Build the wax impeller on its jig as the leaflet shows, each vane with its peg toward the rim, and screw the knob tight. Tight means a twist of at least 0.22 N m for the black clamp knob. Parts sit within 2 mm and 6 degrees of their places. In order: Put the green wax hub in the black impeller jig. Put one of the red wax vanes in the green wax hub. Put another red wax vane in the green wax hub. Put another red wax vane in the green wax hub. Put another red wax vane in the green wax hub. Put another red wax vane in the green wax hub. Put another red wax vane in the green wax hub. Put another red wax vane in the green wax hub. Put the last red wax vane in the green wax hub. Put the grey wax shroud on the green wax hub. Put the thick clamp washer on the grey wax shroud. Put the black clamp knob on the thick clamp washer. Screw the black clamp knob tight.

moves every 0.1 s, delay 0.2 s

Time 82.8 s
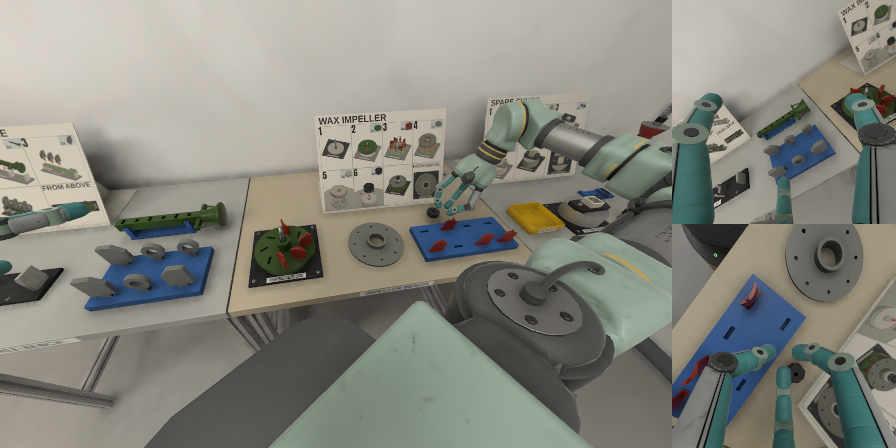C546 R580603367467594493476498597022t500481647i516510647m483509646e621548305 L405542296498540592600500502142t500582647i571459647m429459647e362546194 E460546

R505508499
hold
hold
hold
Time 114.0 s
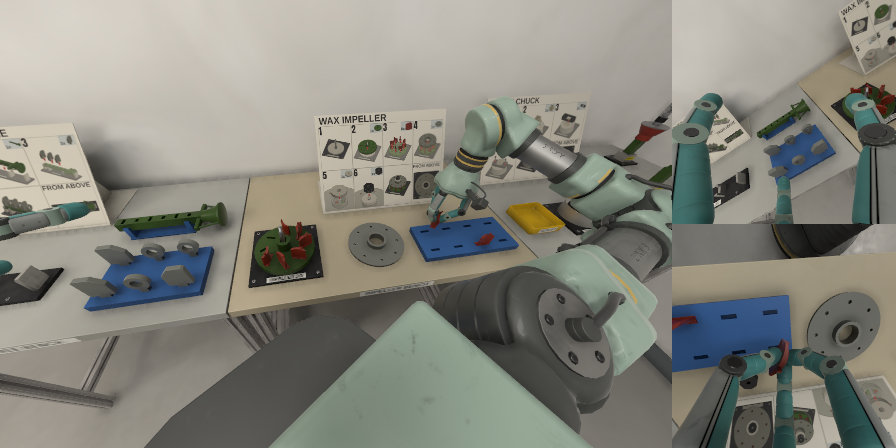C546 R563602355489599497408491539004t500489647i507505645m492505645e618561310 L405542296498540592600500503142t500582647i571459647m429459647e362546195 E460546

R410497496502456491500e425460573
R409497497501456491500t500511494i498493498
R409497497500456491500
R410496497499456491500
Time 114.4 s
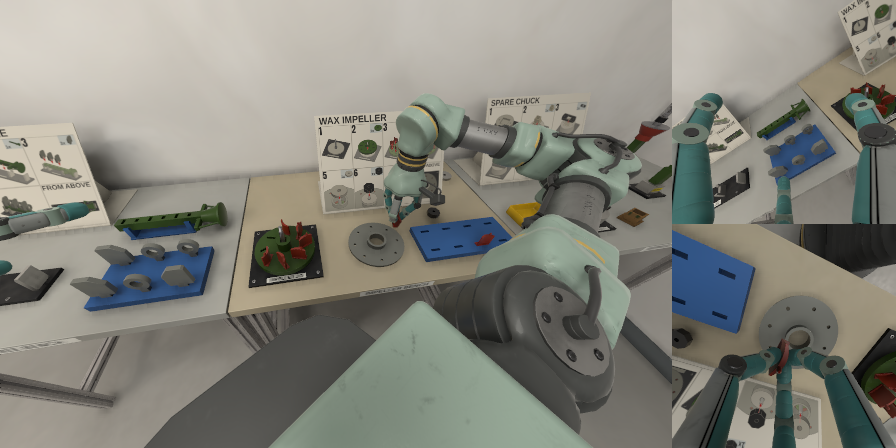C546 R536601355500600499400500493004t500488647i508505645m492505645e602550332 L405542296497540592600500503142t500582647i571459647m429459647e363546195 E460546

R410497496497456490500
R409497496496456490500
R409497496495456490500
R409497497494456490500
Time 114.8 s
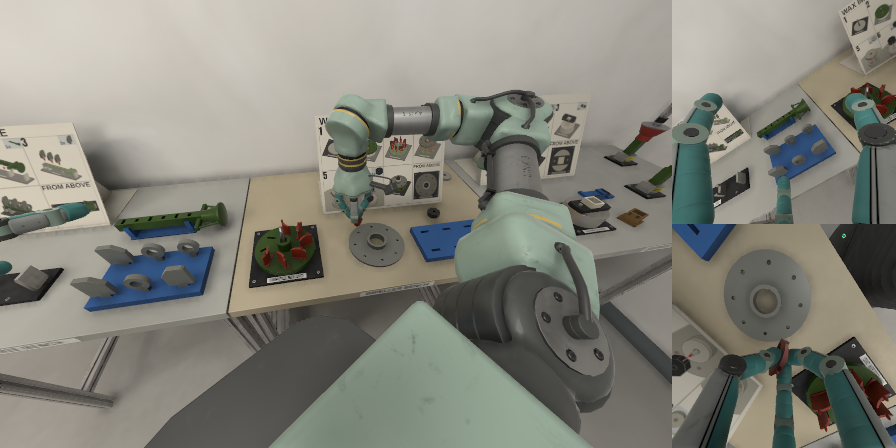C546 R509600355510599500414509449004t500488647i508505645m492505645e573539350 L405542296497540592600500503142t500582647i571459647m429459647e363546194 E460546

R410497497493457490500
R411498497492457490500
R414501497491459490500
R427513497492465491500
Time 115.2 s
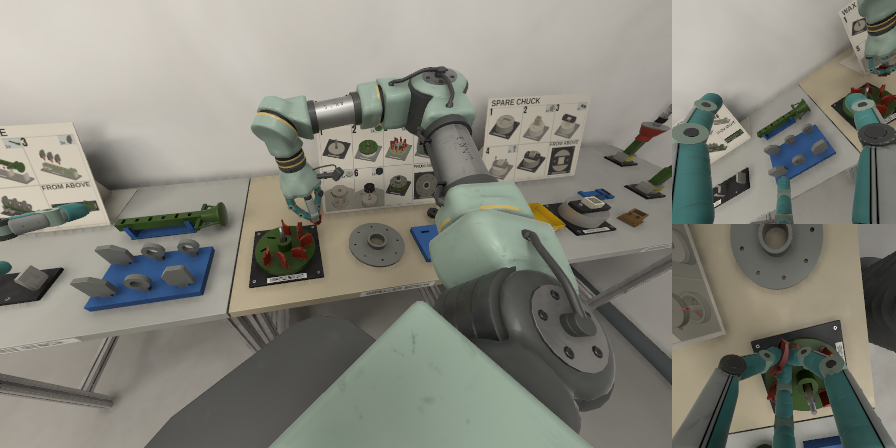C546 R482600355521598501447512416004t500488647i508505645m492505645e539532356 L405542295497540592600500503142t500582647i571459647m429459647e363546194 E460546

R444525497493473494500
R466531498496483497500
R484529500498491499500
R495519500
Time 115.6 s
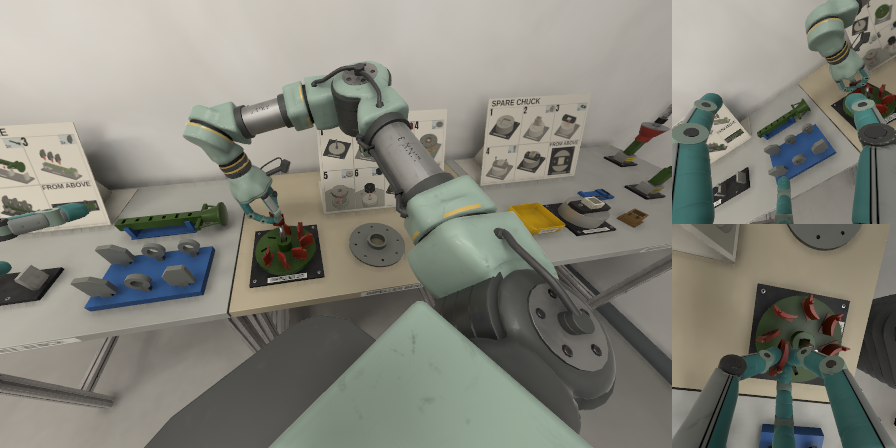C546 R459602355531595502484507401004t500488647i508505645m492505645e510531351 L406542295497540592600500503142t500582647i571459647m429459647e364546194 E460546

hold
hold
hold
Rt500512494i499493498m502493498
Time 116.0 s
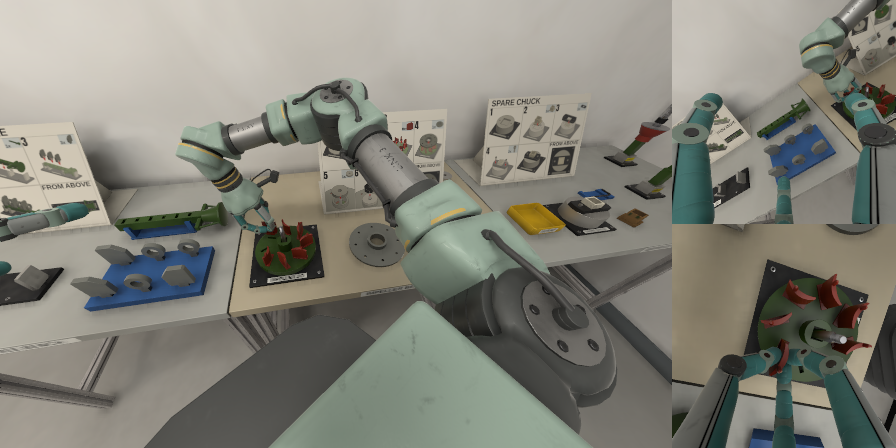C546 R454610355532595502492505400004t500488647i508505645m492505645e504536349 L406542295498540592600500503142t500582647i571459647m429459647e363546194 E460546

hold
R502499500
hold
R503499500
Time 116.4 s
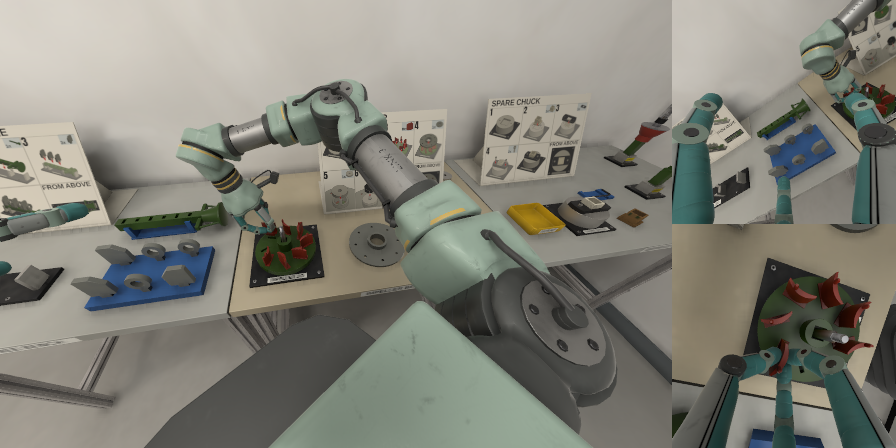C546 R454610355532595502492505400004t500488647i508505645m492505645e504536349 L406542295498540592600500503142t500582647i571459647m429459647e363546194 E460546

R503499501
R503499501
hold
hold
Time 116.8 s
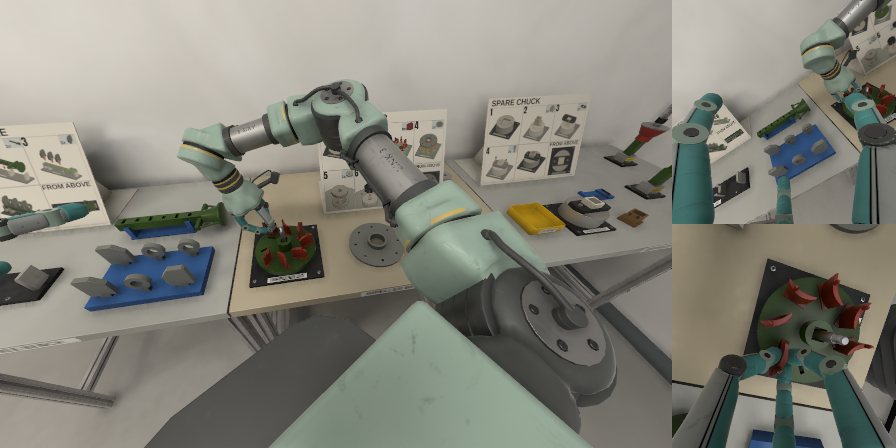C546 R455610355532595502492505400004t500488647i508505645m492505646e504536350 L406542295498540592600500503142t500582647i571459647m429459647e363546194 E460546

R502499500
hold
hold
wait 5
R501499499
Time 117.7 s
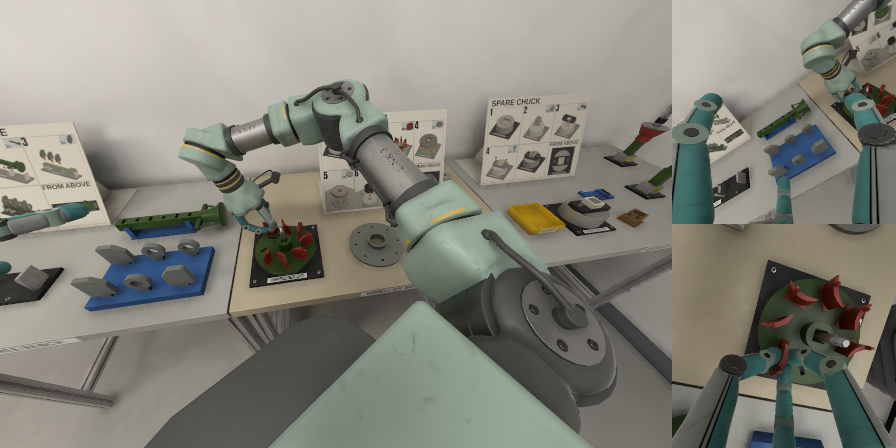C546 R455610355532595502492505400004t500488647i508505645m492505646e504536350 L406542295498540592600500503142t500582647i571459647m429459647e363546194 E460546

hold
hold
R500501498500504501500
R499503497499507502500
R499505498499507502500
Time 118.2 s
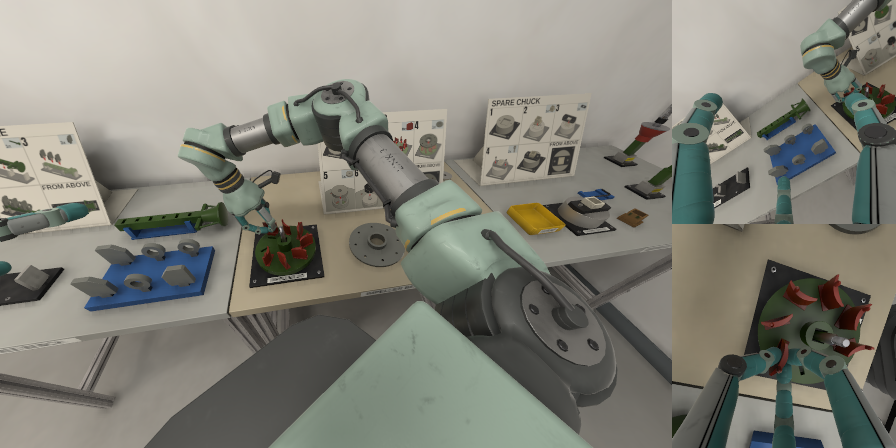C546 R455610355532595502492505400004t500488647i508505645m492505646e504536350 L406542295498540592600500503142t500582647i571459647m429459647e363546194 E460546

R500505499
R500506499
R501506499
R501507499m503492497
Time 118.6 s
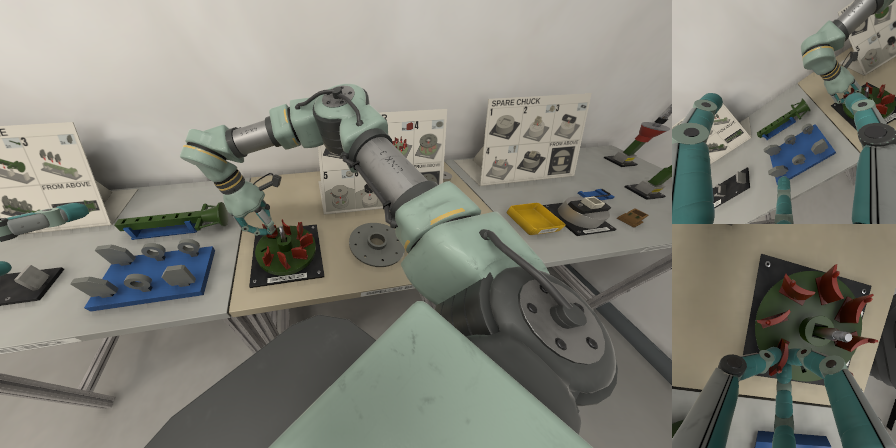C546 R454612354530595500486504401004t500488647i508505645m492505646e505538350 L406542295498540592600500503142t500582647i571459647m429459647e363546194 E460546

R501507499
hold
R501505500
hold
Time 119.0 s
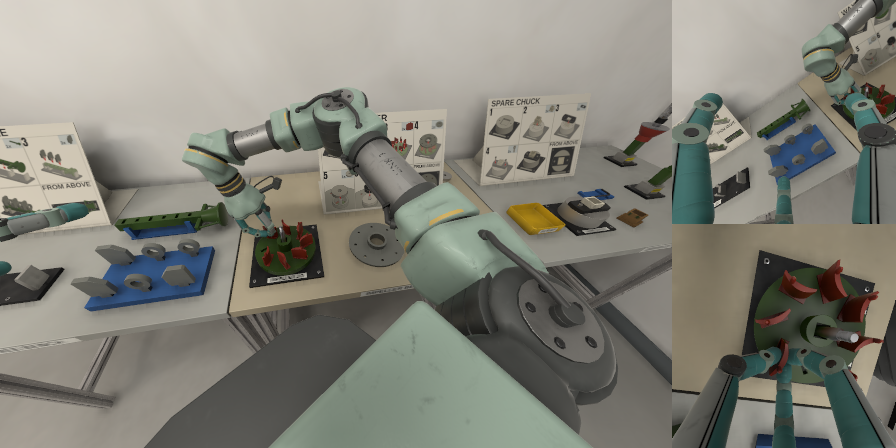C546 R454614354530595500485504401004t500488647i508505645m492505646e504540350 L406542295498540592600500503142t500582647i571459647m429459647e363546194 E460546

hold
hold
R501500499t500506497i499497499m501496498
Rt500501500i500499500m501500500
Rt500499500i501501500m499501500
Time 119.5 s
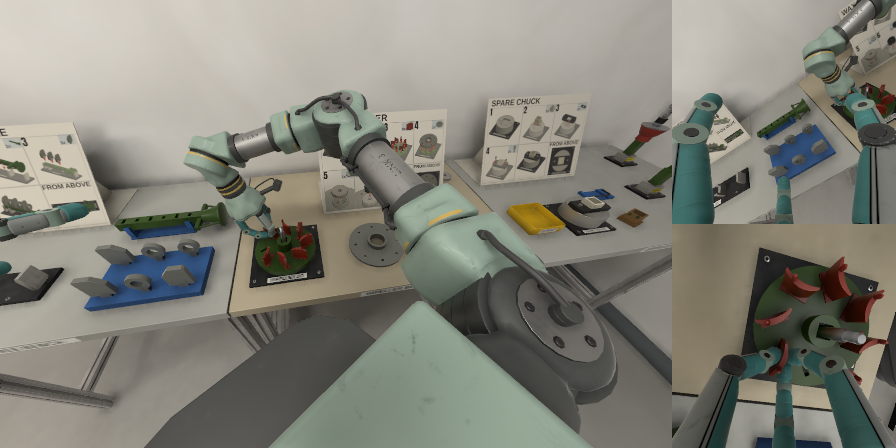C546 R454615354530595500485504401004t500488647i508505645m492505646e504540350 L406542295498540592600500503142t500582647i571459647m429459647e363546194 E460546

R502498499t500498500i503501500m497501500
R502492500t500497499i504502500m496502500
R502483500t500494499i507503500m494503500
R503468500500501501500i505503501m494503501
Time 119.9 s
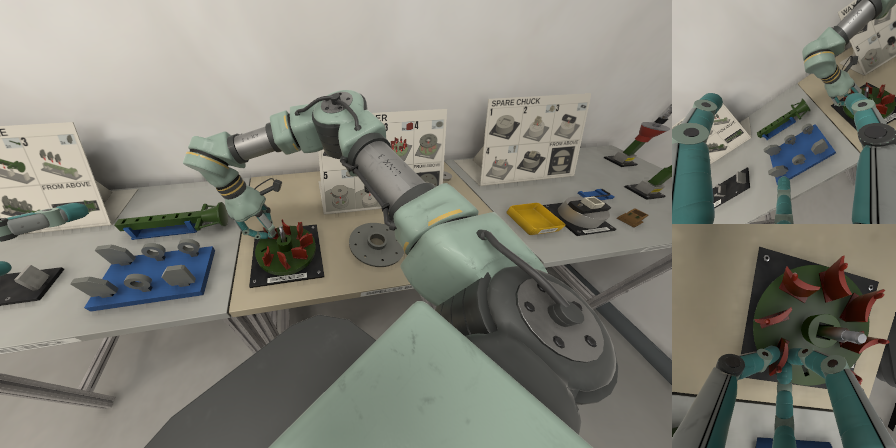C546 R454615354530595500485504401008t500486647i510506645m491506645e504541350 L406542295498540592600500503142t500582647i571459647m429459647e363546194 E460546

R508457499501503501500t500497500i504502501
R525452499503512503500
R546456499506522505500
R566470500508533508500
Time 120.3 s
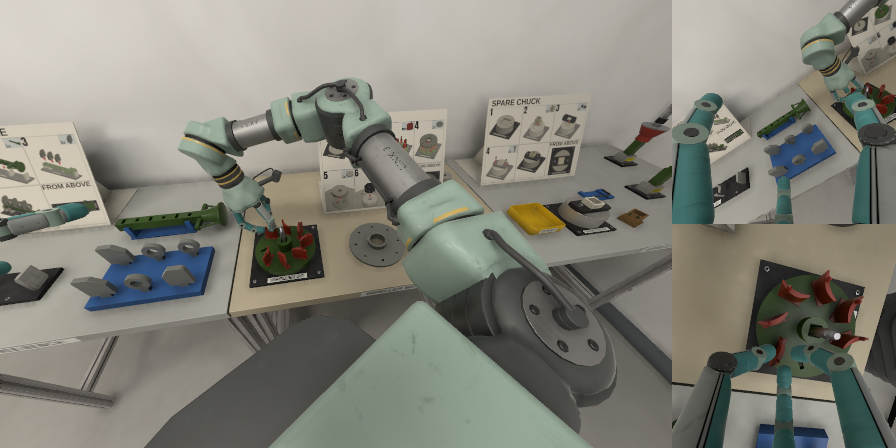C546 R455606354529596500484505401020t500480647i515509646m485509646e506536350 L406542295498540592600500503142t500582647i571459647m429459647e363546194 E460546

R580484500508540510500
R587495499508544511500
R589500499507546511500
R589502498506546510500
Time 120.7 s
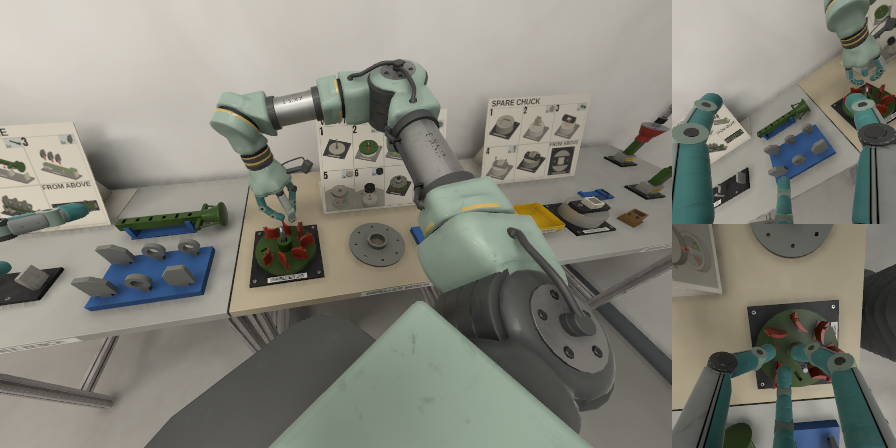C546 R473598354521598499453510412021t500480647i516509646m484509646e526530354 L406542295498540592600500502142t500582647i571459647m429459647e363546194 E460546

R588503498505547510500
R589503498503547509500
R589503498502547509500
R589503498500547509500
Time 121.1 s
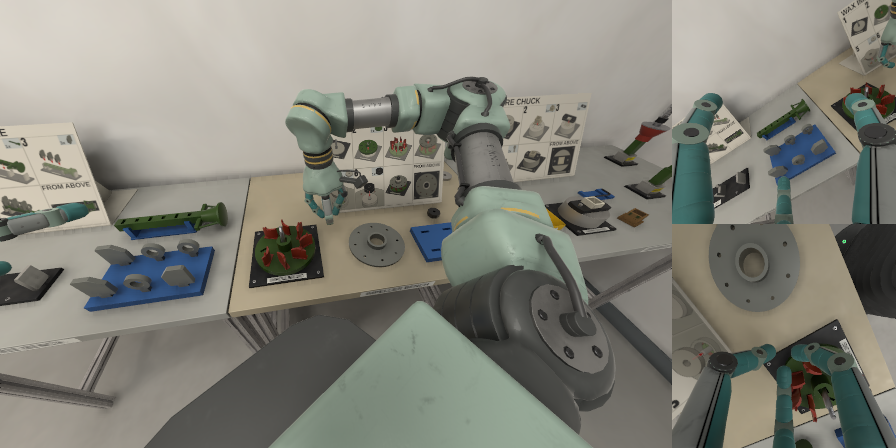C546 R499598354510600498416507445021t500480647i516509646m484509646e560537354 L405542295498540592600500502142t500582647i571459647m429459647e363546194 E460546

R589503498499547509500
R589503498498547509500
R589503498497547509500
R588503498496547509500e567537425
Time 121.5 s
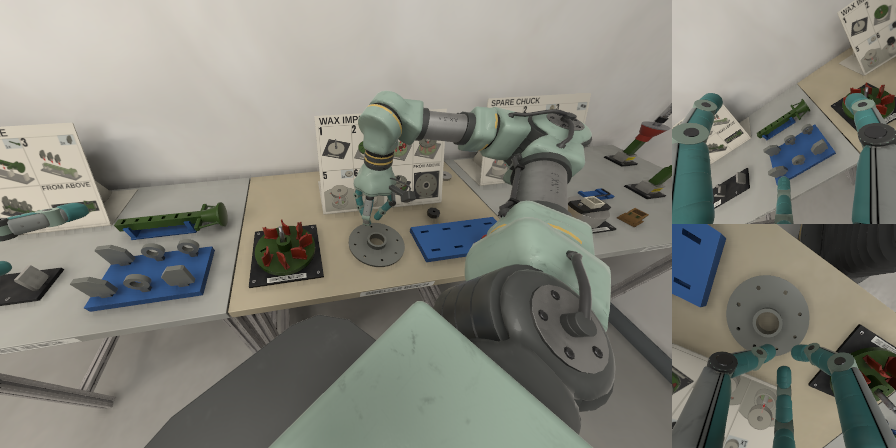C546 R526600353498600497400498492021t500480647i516509646m484509646e591546341 L405542295498540592600500502142t500582647i571459647m429459647e363546194 E460546

R588504498494546509500e556537425
R588504498493546509500
R588504497491546508500
R589503497490546508500
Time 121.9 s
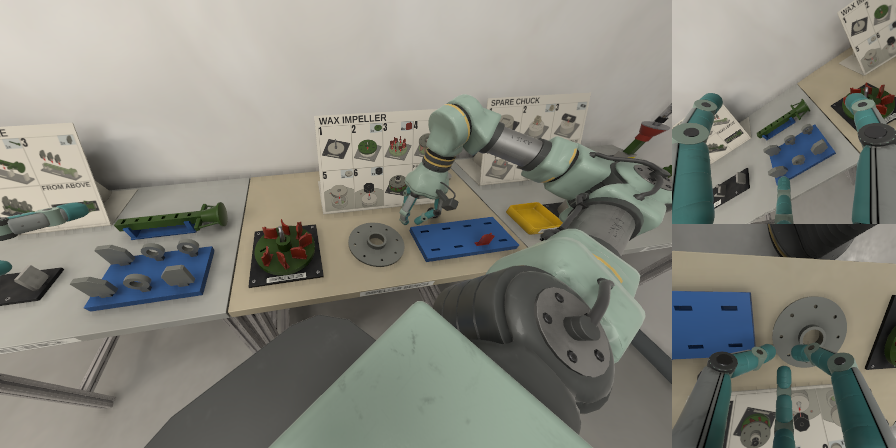C546 R552601353486599496409489540021t500480647i516509646m484509646e613557318 L405542296498540592600500502142t500582647i571459647m429459647e362546194 E460546

R589503497488546508500e520516446
R588503498487545508500
R586504497487544508500
R578506497487539507500
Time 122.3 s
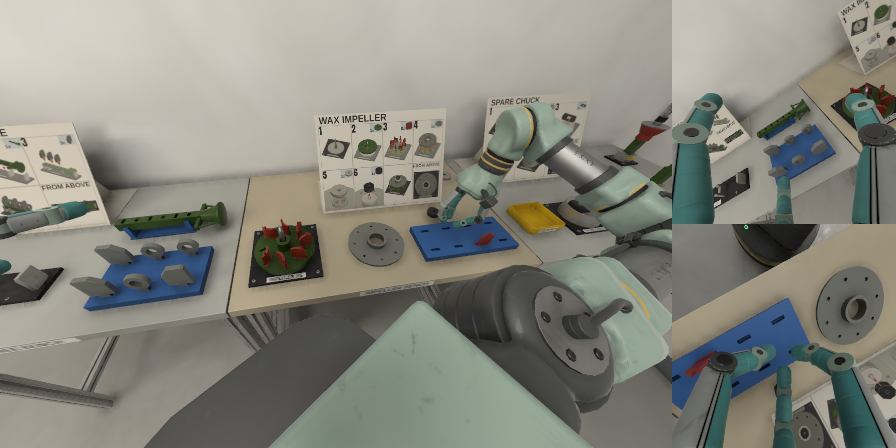C546 R578602353475597495440488579021t500480647i516509646m484509646e623564298 L405542296498540592600500502142t500582647i571459647m429459647e362546195 E460546

R567509497488533505500
R546513498492523503500
R527516498495514502500
R512513499
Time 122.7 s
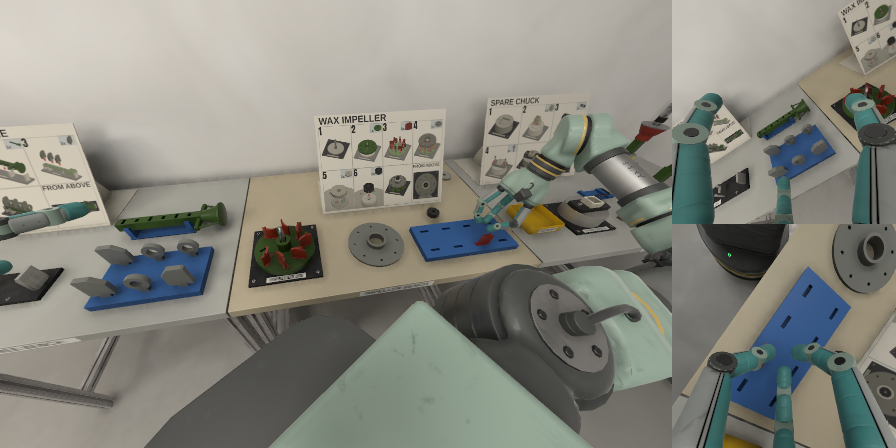C546 R601604352465593494477497597021t500480647i516509646m484509646e626565288 L405542296498540592600500502142t500582647i571459647m429459647e362546195 E460546

hold
hold
hold
hold
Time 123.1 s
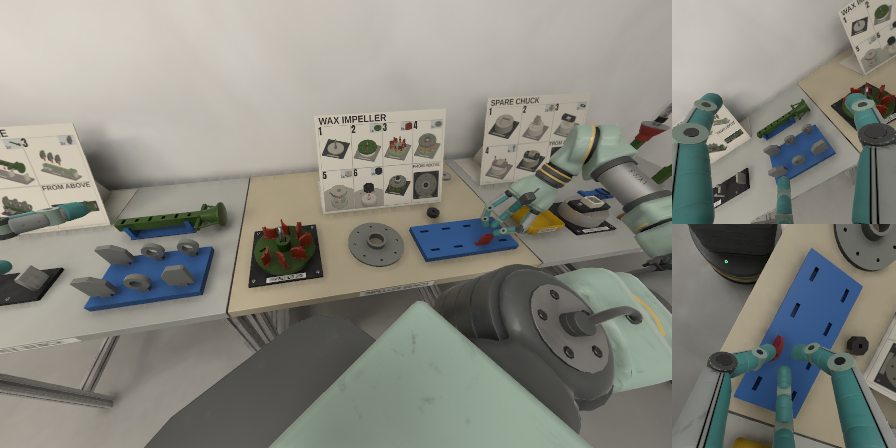C546 R606608352463593494485500599021t500480647i516509646m484509646e626566286 L405542296498540592600500503142t500582647i571459647m429459647e362546195 E460546

hold
hold
R499498498
R498498498
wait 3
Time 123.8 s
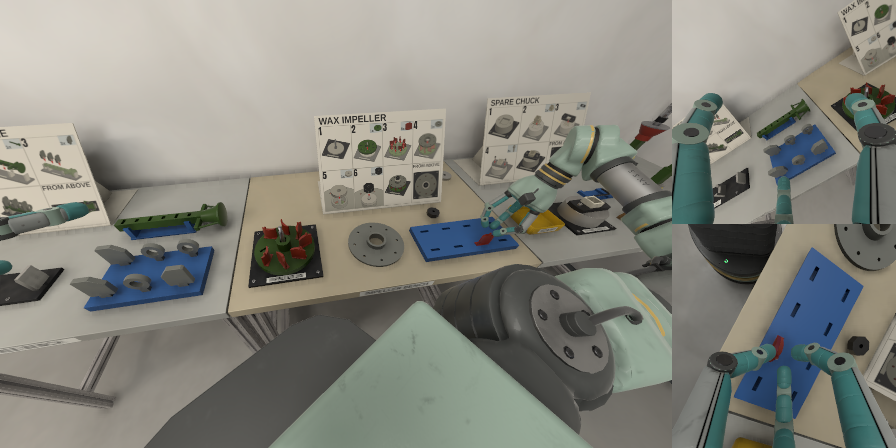C546 R606609352463593495485500599021t500480647i516509646m484509646e626566286 L405542296498540592600500503142t500582647i571459647m429459647e362546195 E460546

hold
R499503498500500499500
R499508498
R499516498e498512499
R500521498e497516500
R500522499e497516499
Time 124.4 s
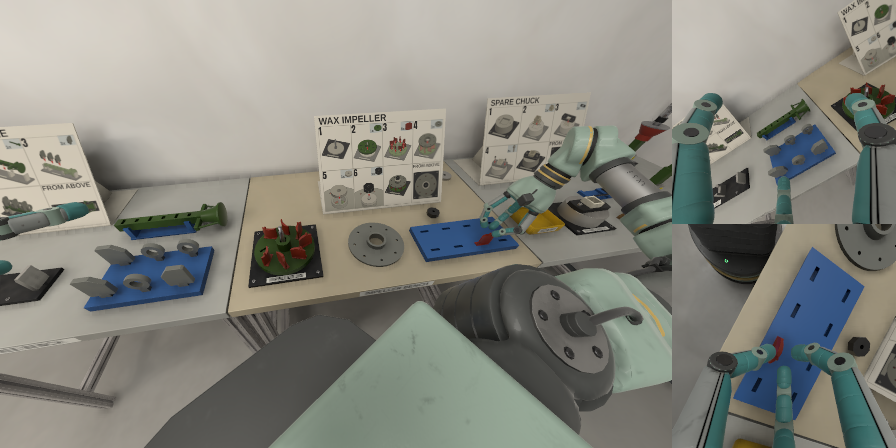C546 R605610352464593494485500599021t500480647i516509646m484509646e626567286 L405542296498540592600500503142t500582647i571459647m429459647e362546195 E460546

R500519499
R500512499
hold
hold
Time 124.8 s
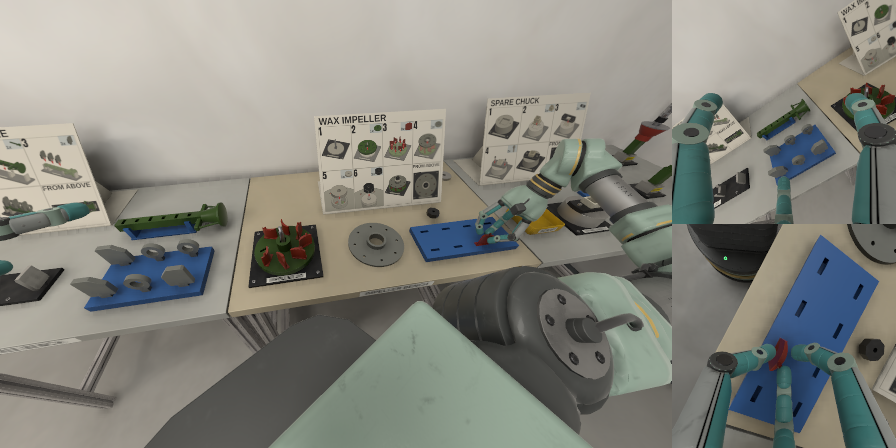C546 R605616352464593494485500599021t500480647i516509646m484509646e625571286 L405542296498540592600500502142t500582647i571459647m429459647e362546195 E460546

hold
hold
Rt500505500i496498500m504498500
hold
Rt500505500i496498500m504498500
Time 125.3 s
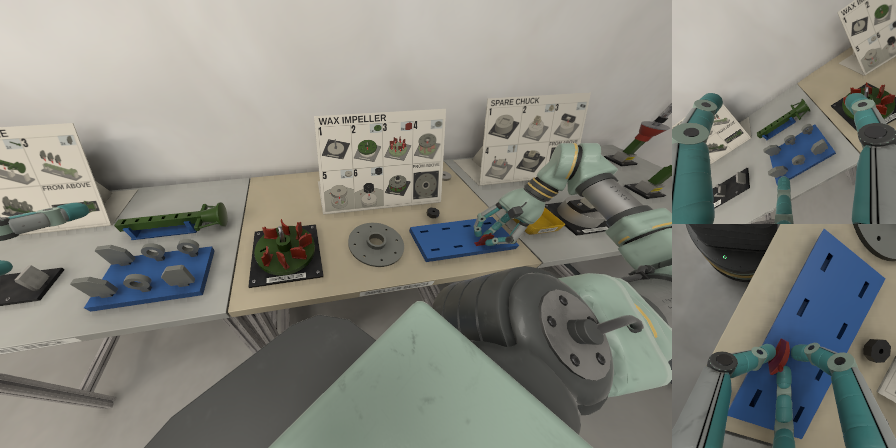C546 R605618352464593494485500599021t500481647i516509646m484509646e625572286 L405542296498540592600500503142t500582647i571459647m429459647e362546195 E460546

Rt500505500i496498500m504497500
Rt500505500i496498500m504497500
Rt500505500i496497500m504497500
Rt500502499i499499499m502499499
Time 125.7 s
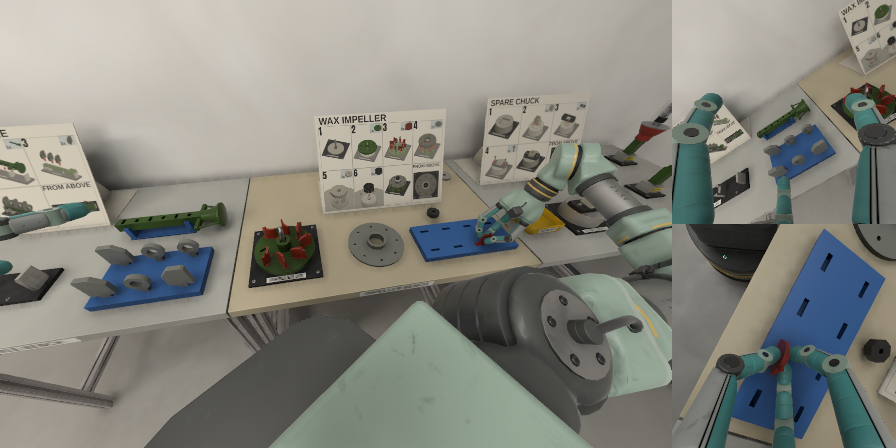C546 R605618352464593494485500599009t500487647i511507647m489506647e625572286 L405542296498540592600500503142t500582647i571459647m429459647e362546195 E460546

Rt500505497i495496496m506497496
Rt500508495i491494494m509494494
Rt500509495i490493494m510493494
R500494498i492494495m508493495
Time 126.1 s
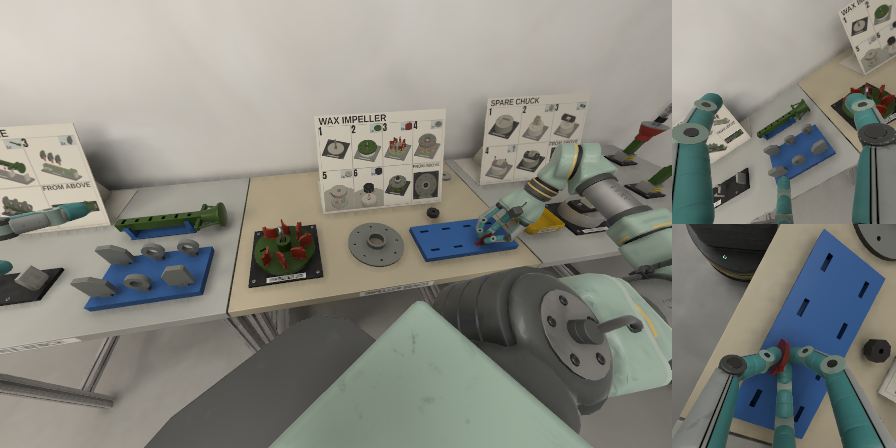C546 R605618352464593494485500599006t500488647i509506646m492506646e625572286 L405542296498540592600500503142t500582647i571459647m429459647e362546195 E460546

R500487498
R494476498502496500500i494494496m506493496
R485465498505491499500
R467463497509480498500
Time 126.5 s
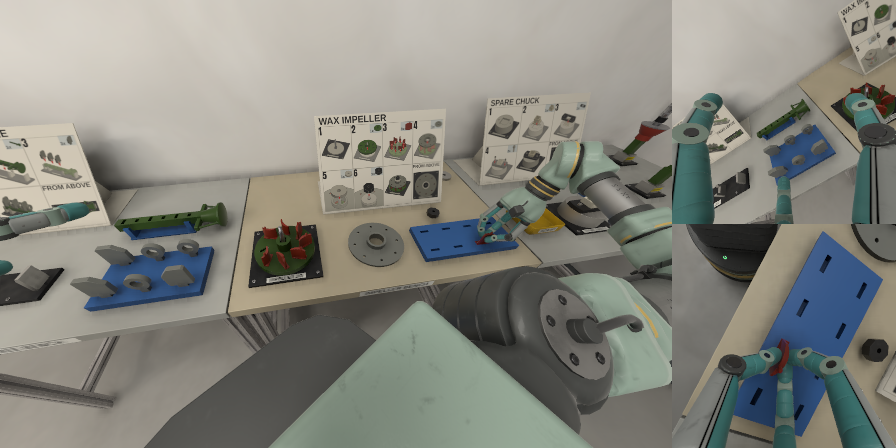C546 R605617351464593494485500599004t500489646i507506645m493506645e625572285 L405542296498540592600500502142t500582647i571459647m429459647e362546195 E460546

R447470496514467496500
R430480495518455494500e497499514
R420487494521448493500i495493496m505492495e494502522
R416490494521445492500e490499533
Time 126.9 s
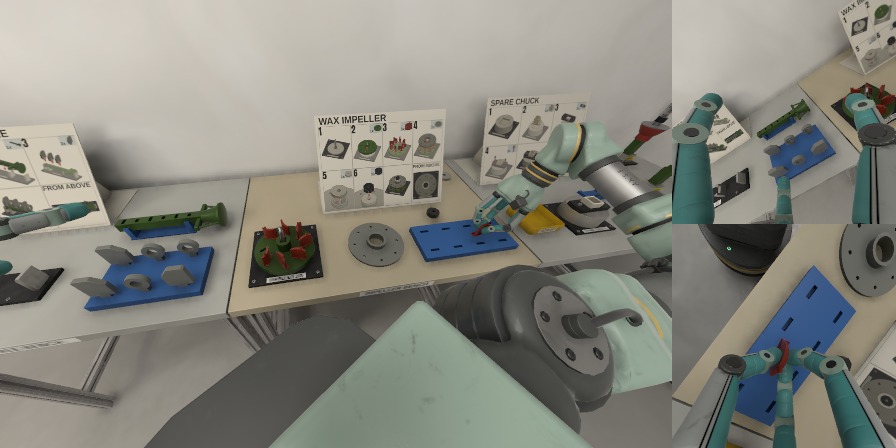C546 R595607351468595496464492593004t500489646i507506645m493505646e626568286 L405542296498540592600500503142t500582647i571459647m429459647e362546195 E460546

R414491493520444492500e488494540
R414492493518444491500e483486551
R414492492517443491500e476478560
R414492492515443490500e467471570
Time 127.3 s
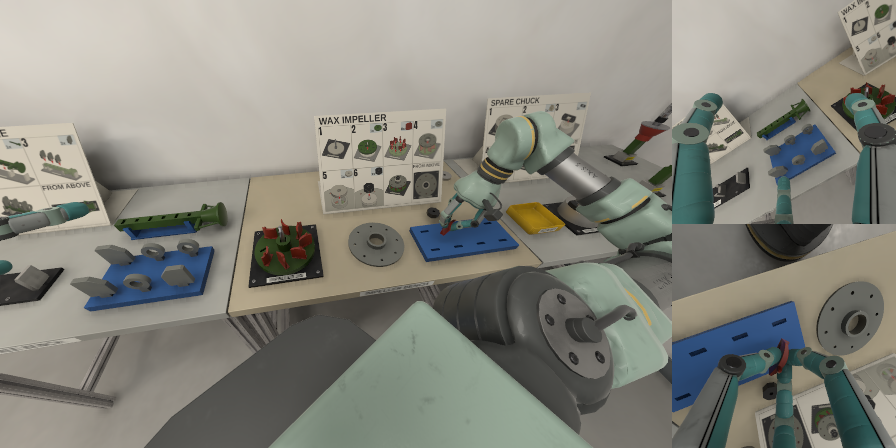C546 R570604351477597501419481555004t500488647i507505645m493505645e624567294 L405542296498540592600500503142t500582647i571459647m429459647e362546195 E460546

R414492492514443489500
R414492491512443488500
R414492490511442487500t500510495i496493497m504492497
R414493489510442487500
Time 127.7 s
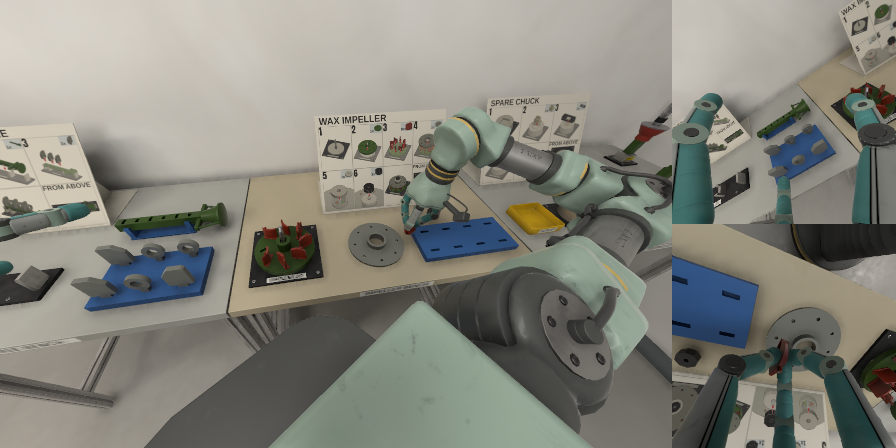C546 R545602350487599506401487497004t500488647i507505645m493505645e616560314 L405542296497540592600500503142t500582647i571459647m429459647e362546195 E460546

R415493487508442486500
R415493487507443485500e398457564
R415493485506443484500e389457553
R415492485504443484500
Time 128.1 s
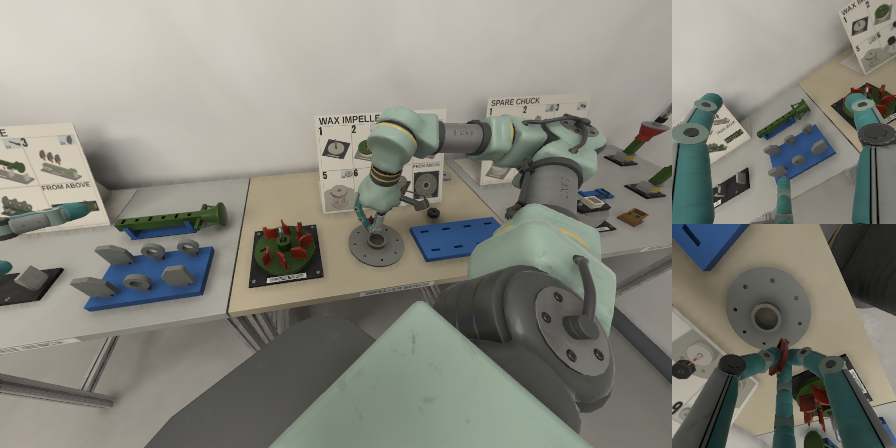C546 R519600347497599511420504440004t500488647i508505645m493505646e595547338 L405542296497540592600500503142t500582647i571459647m429459647e363546194 E460546

R416492484503443483500
R416492483501443482500
R417493483500443481500
R417493482499443480500
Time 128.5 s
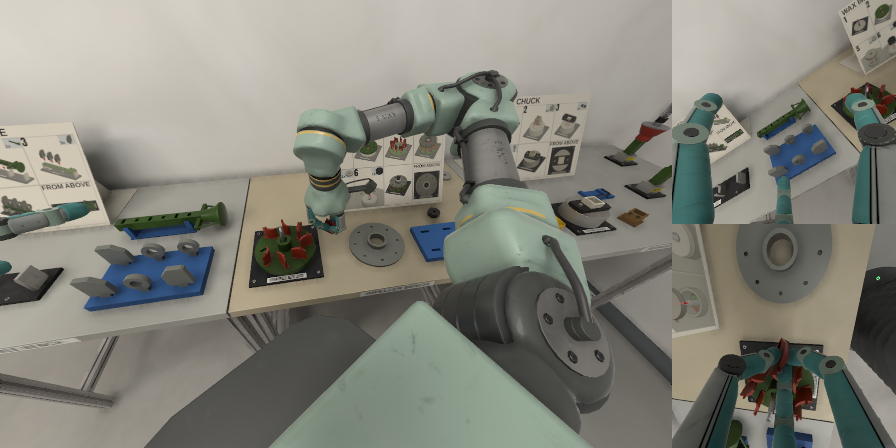C546 R494598344506599516470517406004t500488647i508505645m493505646e562534353 L405542296497540592600500503142t500582647i571459647m429459647e363546194 E460546

R417493482498443480500i497493497m503492496
R421495490497447481500
R429498504496454483500
R446510513497466487500
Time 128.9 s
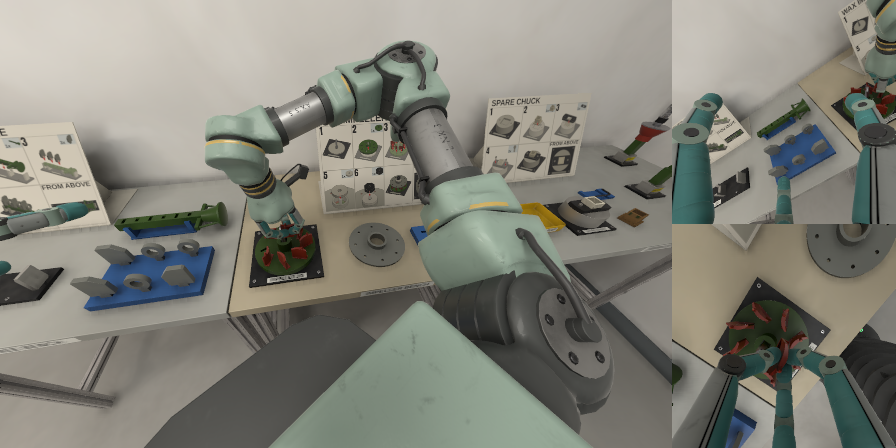C546 R469596340516596521531515406004t500488647i508505645m492505645e527525353 L405542295497540592600500503142t500582647i571459647m429459647e363546194 E460546

R467529514498479492500
R485540510
R496540505
R500529502
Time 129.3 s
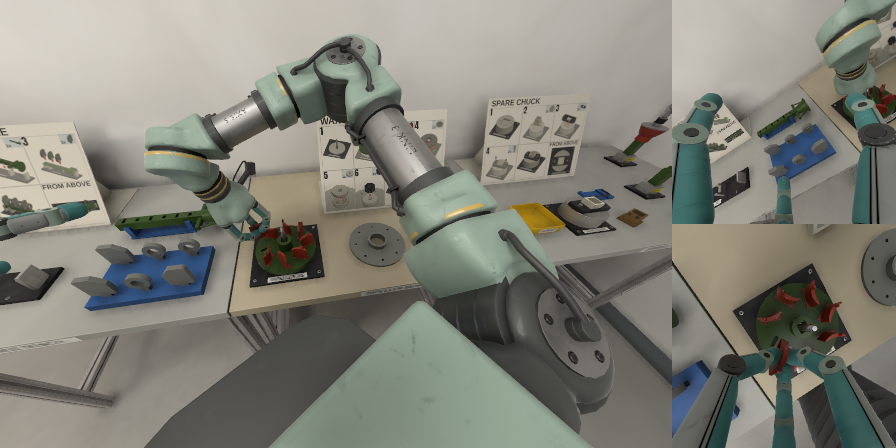C546 R453600343522595524563505423004t500488647i508505645m492505645e506522347 L406542295498540592600500503142t500582647i571459647m429459647e364546195 E460546

R501516500
hold
hold
hold
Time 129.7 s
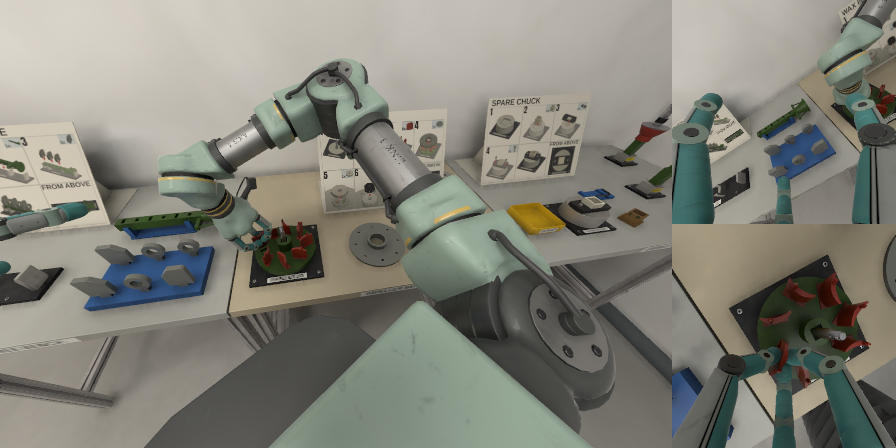C546 R452610343522595524565505424004t500488647i508505645m492505645e503529347 L406542295498540592600500503142t500582647i571459647m429459647e363546194 E460546

hold
Rt500511494i498493497m503492497
R502499500
R503499501
hold
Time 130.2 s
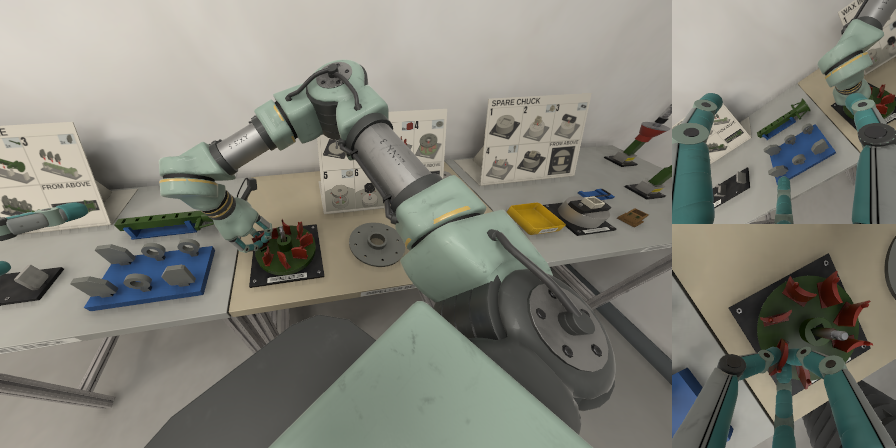C546 R452610343521595524565505424004t500488647i508505645m492505645e503530347 L406542295498540592600500503142t500582647i571459647m429459647e363546194 E460546

hold
R502499500
hold
hold
hold
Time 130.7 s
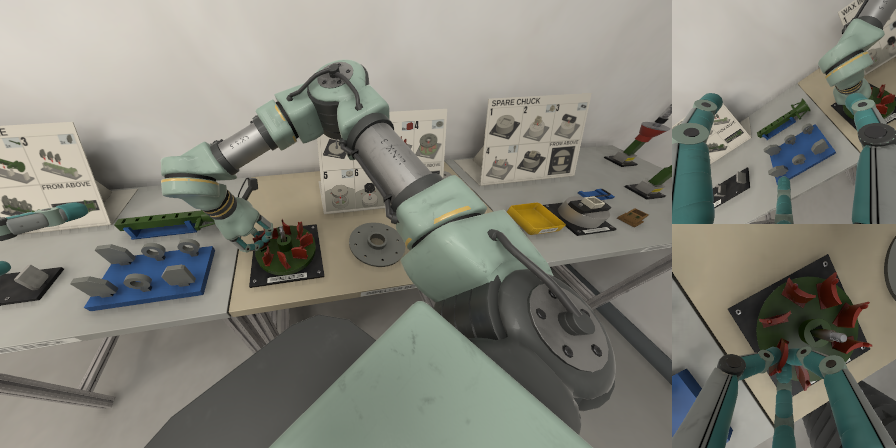C546 R452610344521595524565505424004t500488646i508505645m492505645e503530348 L406542295498540592600500503142t500582647i571459647m429459647e363546194 E460546

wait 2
R501502500499504500500
R500505501498508500500
R500506501
R500506500
R501506500
R501507499
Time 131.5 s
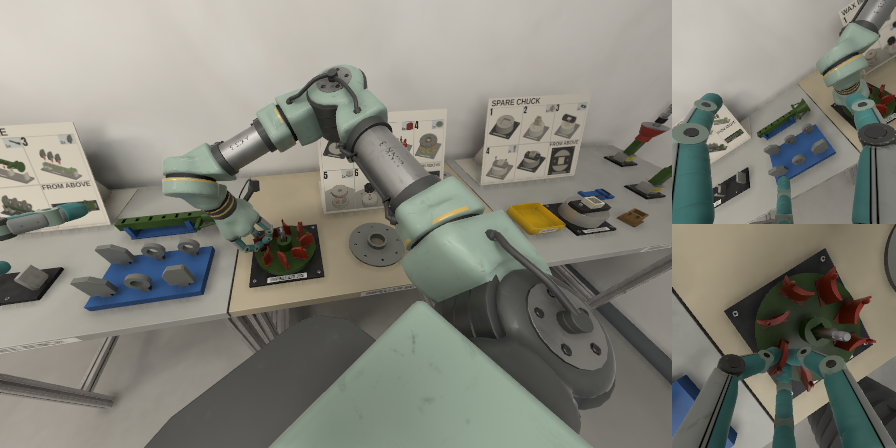C546 R452611344523595522561504421004t500488646i508505645m492505645e503531348 L406542295498540592600500503142t500582647i571459647m429459647e363546194 E460546

R502507499
R502507499
R502505500
R501503500
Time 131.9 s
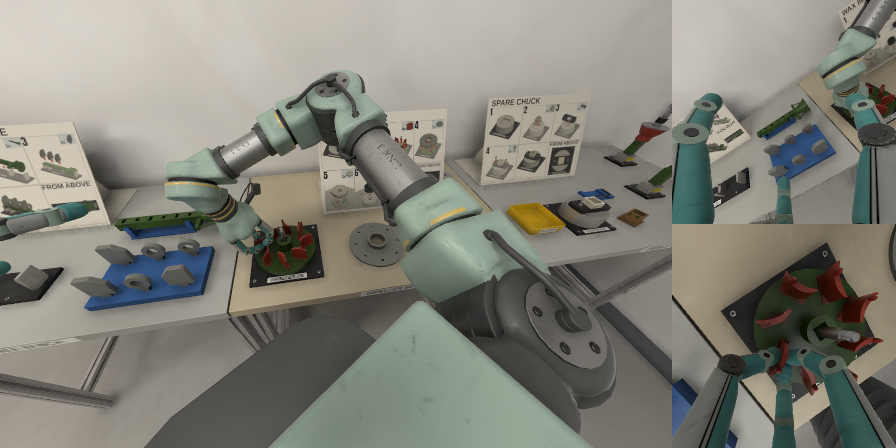C546 R452614344523595521559503420004t500488646i508505645m492505645e502533348 L406542295498540592600500503142t500582647i571459647m429459647e363546194 E460546

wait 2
Rt500509496i498495499m503495498
R501501500t500503498i499498499m501498499
Rt500499500i501500500m499500500
R502499500t500498500i502501500m498501500
R502493500t500497500i503501500m496501500
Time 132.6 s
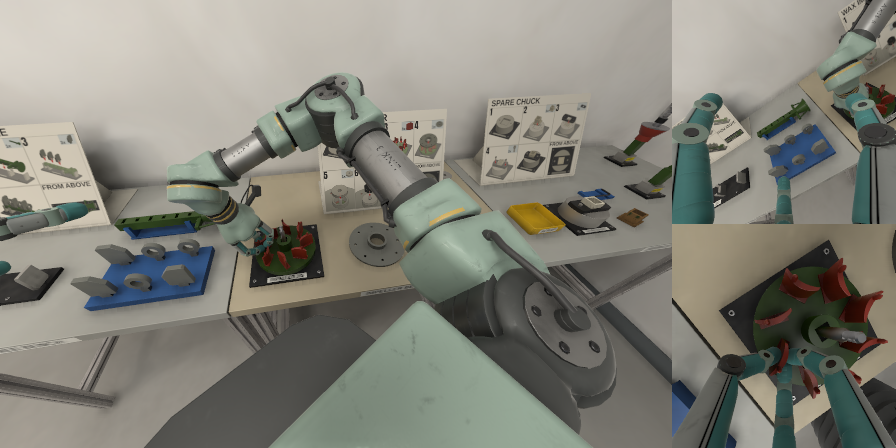C546 R452615344523595521560503420004t500488646i508505646m493505645e502534348 L406542295498540592600500503142t500582647i571459647m429459647e363546194 E460546

R502484500t500496500i504502500m495502500
R502469500t500488500i511506501m488506501
R504455499500501501500t500481500i518510501m482510501
R515445501501500504500t500478500i523513501m477513501
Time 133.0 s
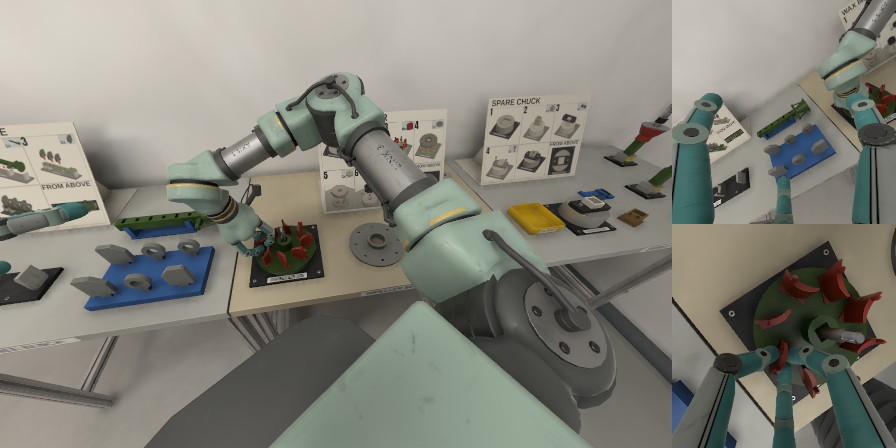C546 R452615344523595521560503420010t500485647i510506645m490506645e502533348 L406542295498540592600500503142t500582647i571459647m429459647e363546194 E460546

R530444503502499509500t500479500i521512501m479512501
R552461507504498515500i514508500
R569482510506497520500
R581502511505497522500
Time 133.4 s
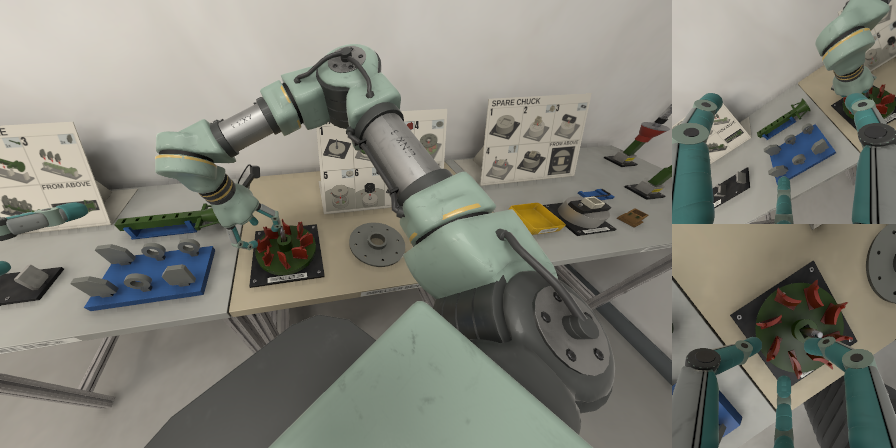C546 R455600344520595522560506420061t500460647i533519647m467519647e509524348 L406542295498540592600500502142t500582647i571459647m429459647e364546194 E460546

R585512511504497521500
R586516510501498517500
R585517510497499512500m499501500
R585517510493499506500
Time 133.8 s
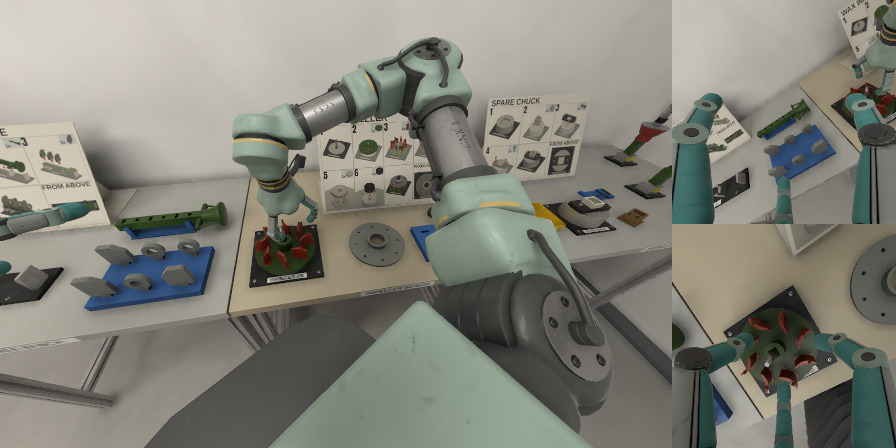C546 R476597348499596528559523423076t500453647i540523647m460523647e541525354 L406542295498540592600500502142t500582647i571459647m429459647e363546194 E460546

R584517511489500501500i501500500
R584518512485500496500
R581518513483500492500
R574519511483500490500
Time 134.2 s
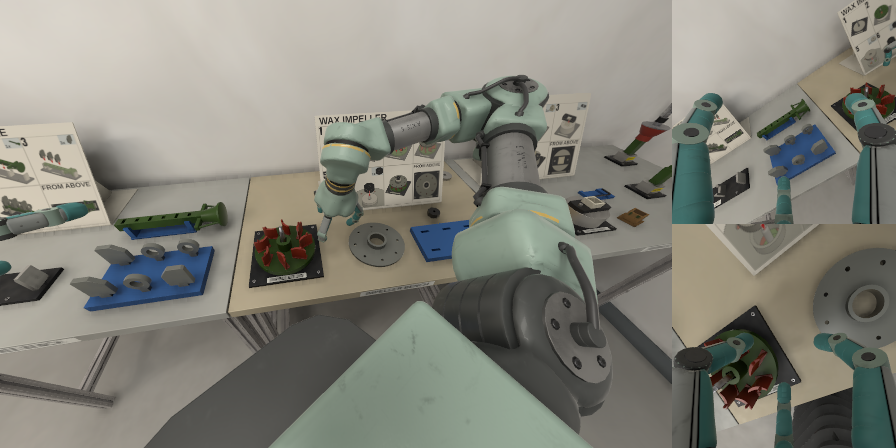C546 R501602351489597523557525422077t500453647i540523647m460524647e576536348 L405542295498540592600500502142t500582647i571459647m429459647e363546194 E460546

R562518509485500491500
R543519506489500493500
R525518503
R512514500
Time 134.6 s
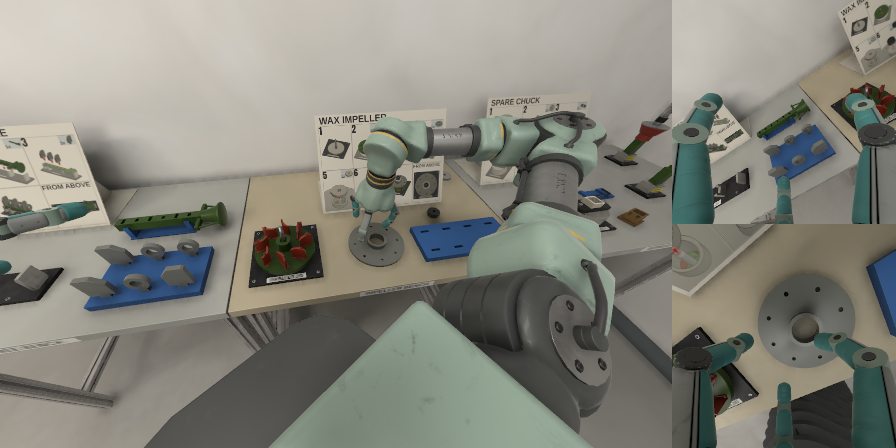C546 R522608354495600508558509419077t500453647i541523647m460524647e595546338 L405542296498540592600500502142t500582647i571459647m429459647e363546194 E460546

R505508499499500499500
hold
hold
hold
